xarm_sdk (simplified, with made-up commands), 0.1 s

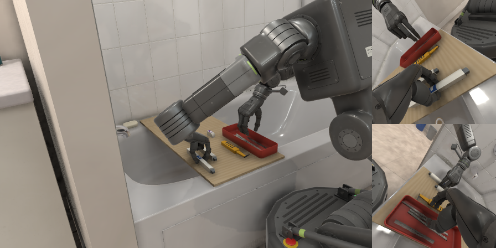R 426 17 99, 0 0 -100, 10 99 0, 35, tips 15 22 124, 24 72 125, 6 71 125, -10 41 66, -22 39 59. L 481 239 27, 0 0 -100, 13 99 0, 17, tips 15 -29 124, 24 -61 126, 6 -62 125, -9 -40 64, -21 -39 58. Base. Camera -392 860 660, 77 -50 -41, -57 -82 -8
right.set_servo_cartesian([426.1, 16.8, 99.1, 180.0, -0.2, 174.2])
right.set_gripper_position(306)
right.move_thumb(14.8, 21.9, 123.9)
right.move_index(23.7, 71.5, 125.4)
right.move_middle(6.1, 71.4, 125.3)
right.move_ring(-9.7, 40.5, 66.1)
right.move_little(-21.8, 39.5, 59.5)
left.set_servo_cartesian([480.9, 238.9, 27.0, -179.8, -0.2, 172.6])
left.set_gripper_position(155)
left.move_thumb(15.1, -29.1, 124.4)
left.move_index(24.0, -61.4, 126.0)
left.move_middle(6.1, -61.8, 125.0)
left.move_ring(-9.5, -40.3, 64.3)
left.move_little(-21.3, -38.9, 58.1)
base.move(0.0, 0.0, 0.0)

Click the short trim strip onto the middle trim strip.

right.set_servo_cartesian([426.2, 16.8, 99.3, 180.0, -0.2, 174.2])
right.set_gripper_position(307)
right.move_thumb(14.9, 22.0, 123.9)
right.move_index(23.6, 71.5, 125.4)
right.move_middle(5.8, 71.8, 125.3)
right.move_ring(-9.7, 40.6, 65.5)
right.move_little(-21.6, 39.5, 59.5)
left.set_servo_cartesian([480.7, 239.9, 37.6, -179.9, -0.2, 172.6])
left.set_gripper_position(16)
left.move_thumb(17.3, -49.4, 117.6)
left.move_index(22.0, -50.7, 122.0)
left.move_middle(6.0, -54.0, 121.4)
left.move_ring(-9.5, -40.3, 61.3)
left.move_little(-20.3, -39.9, 55.1)
